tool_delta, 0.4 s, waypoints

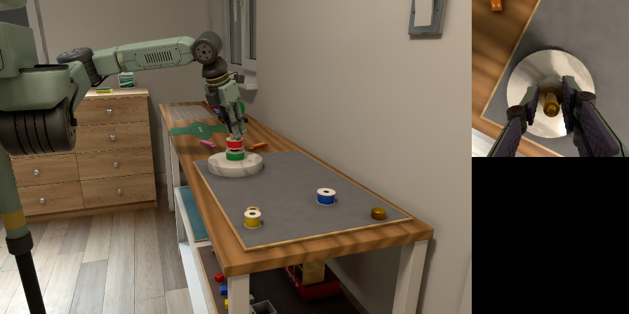R -8 238 999, 26 93 24, 67 0 -74, 27. Base. Camera 369, -1 31 95, 100 2 0

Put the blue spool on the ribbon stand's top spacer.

R499500502500500500512 B500500500
